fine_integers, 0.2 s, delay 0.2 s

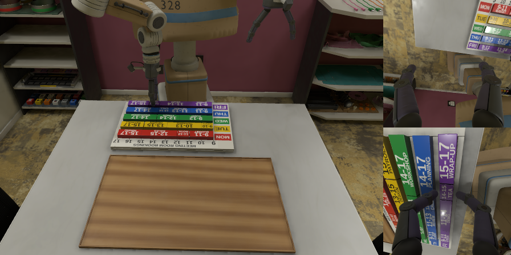R 275 -156 46, 15 -2 -99, -97 19 -15, 36, tips 0 -27 146, 0 26 146. L 339 242 291, 0 0 -100, 0 -100 0, 126, tips 0 75 146, 0 -74 147. Base. Camera 1218 -166 661, -77 13 -63, 16 99 0
27455,-15567,4559,-19282,23393,-1746,3574,0,-2675,14575,0,2559,14629,33892,24195,29131,31408,4,-45,12610,0,7456,14602,0,-7407,14654,0,0,0

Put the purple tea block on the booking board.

27403,-15529,8986,-19278,23392,-1760,3668,0,-2617,14567,0,2572,14623,33853,24217,29148,31411,5,-60,12610,0,7458,14601,0,-7408,14653,0,-2,0
